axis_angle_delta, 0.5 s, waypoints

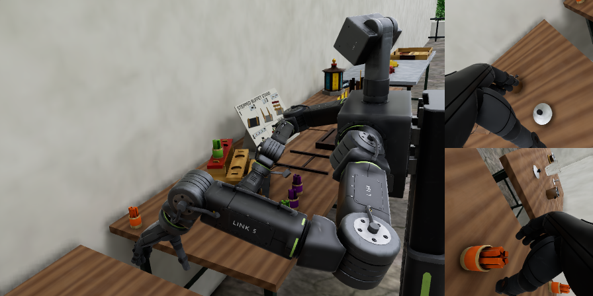R 424 66 102, 37 -5 -93, 13 99 0, 62, tips 12 2 105, 18 77 106, 3 76 105, -10 77 102, -23 76 91. L 400 550 250, 0 0 -100, -100 0 0, 81, tips 13 10 103, 18 -89 104, 3 -90 105, -11 -90 102, -24 -88 86. Base. Camera -9 1044 728, 43 -83 -36, -90 -42 -9

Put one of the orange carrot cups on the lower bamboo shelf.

right position: 0.0 0.0 -1.0; rotation: 0.99 0.14 -0.02 0.1; gripper: 6.0; thumb: 0.0 0.2 0.0; index: 0.0 -0.2 0.0; middle: 0.0 -0.2 0.0; ring: 0.0 -0.2 0.0; little: 0.0 -0.1 -0.1
left position: 0.0 0.0 0.0; rotation: 0.86 -0.51 0.02 0.1
base: 0.0 0.0 0.0
